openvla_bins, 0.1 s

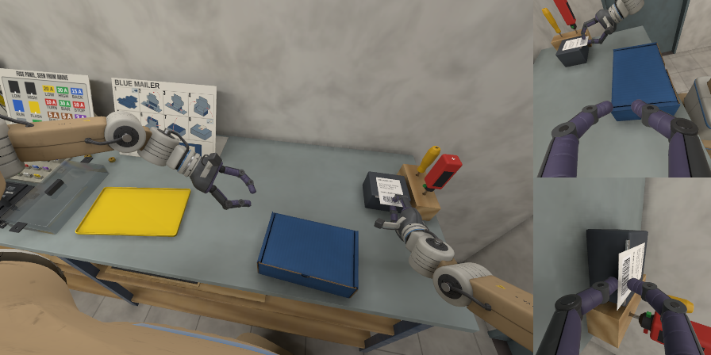R 391 83 710, 18 -37 91, 8 -92 -38, 9, tips 0 -12 146, 0 14 147. L -46 46 587, 81 48 32, -26 80 -55, 22, tips 0 20 146, 0 -19 147. Base. Head 25 47. Camera 1508, 0 -68 -73

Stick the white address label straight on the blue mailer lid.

128 128 128 128 128 128 0 128 130 128 128 126 128 128 128 128 128 128 128 44 128 128 128 128 128 128 128 128 128 128 128
